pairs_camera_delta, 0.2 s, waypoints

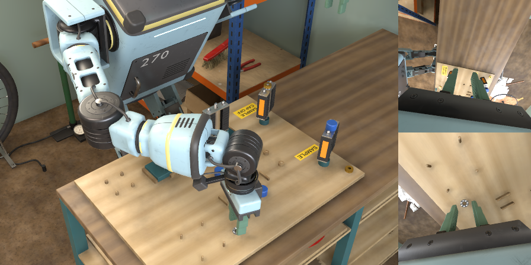R 85 199 1133, 0 77 64, -32 -61 73, 33. L 349 -326 1313, 0 77 64, 62 50 -60, 32. Base. Camera 1762, 0 -77 -64

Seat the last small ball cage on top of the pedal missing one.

R: position x=+1 y=+11 z=+9 rotation rx=-0.1 ry=+0.0 rz=+0.0 | L: position x=+0 y=+0 z=+0 | base forward=+0 left=+0 turn_left=+0.0
